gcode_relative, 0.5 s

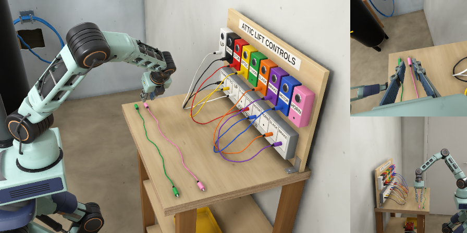R 465 219 69, -7 61 -79, 99 11 0, 25. Base. Camera 159 -1032 823, 27 79 -55, 95 -32 0

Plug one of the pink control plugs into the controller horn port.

G91 G1 X-0.9 Y7.9 Z-10.3
